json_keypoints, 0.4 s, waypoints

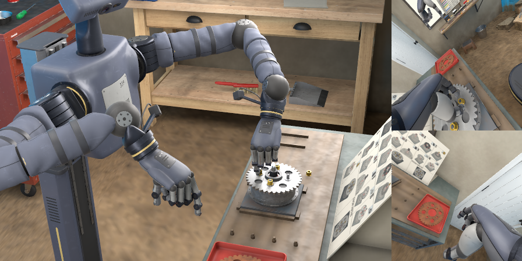R 459 -324 1102, 0 0 -100, 100 0 0, 56, tips 15 -1 125, 15 95 126, 6 44 74, -10 40 65, -22 39 59. L 507 76 974, 0 0 -100, -8 100 0, 10, tips 15 -29 124, 15 -65 126, 6 -43 74, -10 -40 66, -21 -39 60. Base. Camera 939 -1208 1826, -38 79 -48, 91 42 -4
{"right": {"points": [458.7, -323.5, 1222.1, 421.3, -323.5, 1101.9, 497.2, -323.6, 1102.3], "thumb": [15.2, -1.4, 124.6], "index": [14.7, 95.2, 125.6], "middle": [6.3, 43.9, 73.8], "ring": [-9.9, 39.8, 65.5], "little": [-21.7, 38.7, 59.1]}, "left": {"points": [507.3, 75.9, 1094.3, 506.1, 90.8, 974.3, 508.4, 61.1, 974.3], "thumb": [15.4, -29.1, 123.9], "index": [15.0, -64.8, 125.6], "middle": [6.3, -43.1, 73.9], "ring": [-9.7, -39.9, 65.9], "little": [-21.0, -38.7, 59.8]}, "base": [0.0, 0.0, 0.000]}

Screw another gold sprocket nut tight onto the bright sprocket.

{"right": {"points": [459.1, -323.3, 1222.0, 421.4, -323.3, 1101.9, 497.7, -323.4, 1102.2], "index": [14.8, 95.6, 125.6], "middle": [6.4, 43.6, 73.1], "ring": [-9.9, 39.9, 65.6], "little": [-21.2, 38.4, 58.6]}, "left": {"points": [507.7, 77.1, 1092.9, 506.5, 92.1, 972.9, 508.9, 62.3, 972.9], "thumb": [15.5, -29.0, 123.9], "index": [14.9, -64.2, 125.4], "middle": [6.1, -43.2, 73.6], "little": [-20.8, -38.6, 59.9]}}
